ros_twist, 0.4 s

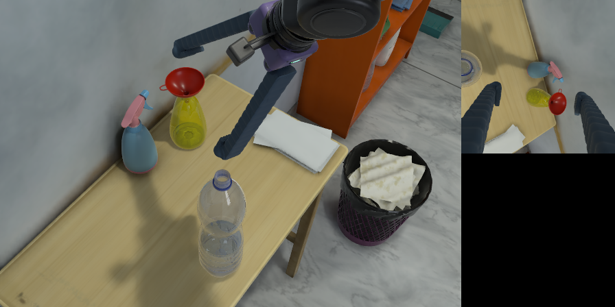R 457 -540 344, 29 -43 -86, 28 -82 50, 163. Camera 528 70 1028, -11 -58 -81, -99 15 3

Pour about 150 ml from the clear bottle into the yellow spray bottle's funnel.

twist: {linear: {x: -0.045, y: 0.006, z: -0.023}, angular: {x: -0.01, y: -0.11, z: 0.06}}
gripper: {position: 0.163}
